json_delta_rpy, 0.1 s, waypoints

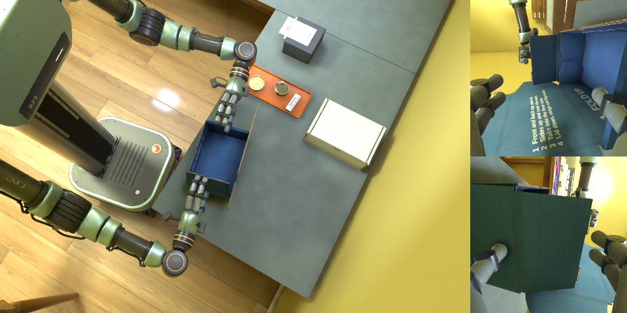R 547 -92 124, -3 98 -18, -12 18 98, 98, tips 0 -59 146, 12 57 147, -12 57 147. L 541 113 149, 5 -98 -17, 5 18 -98, 103, tips 0 61 145, 12 -60 147, -12 -60 147. Base. Camera 713 -256 1198, -10 26 -96, 94 34 -1

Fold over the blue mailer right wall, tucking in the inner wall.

{"right": {"position": {"x": 2.9, "y": 5.7, "z": -22.0}, "rotation": {"roll": -7.6, "pitch": -0.3, "yaw": -0.5}, "grip": 0.59, "thumb": {"thumb_x": 0.0, "thumb_y": 10.8, "thumb_z": -0.2}, "index": {"index_x": 0.0, "index_y": -15.7, "index_z": 0.0}, "middle": {"middle_x": 0.0, "middle_y": -15.9, "middle_z": 0.0}}, "left": {"position": {"x": -0.7, "y": 0.2, "z": -9.5}, "rotation": {"roll": 0.1, "pitch": 0.4, "yaw": 0.0}, "grip": 0.99, "thumb": {"thumb_x": 0.0, "thumb_y": 20.1, "thumb_z": -6.1}, "index": {"index_x": 0.0, "index_y": -0.4, "index_z": -0.1}, "middle": {"middle_x": 0.0, "middle_y": 0.3, "middle_z": -0.2}}, "base": {"forward": -0.1, "left": 0.0, "turn_left": 0.0}}
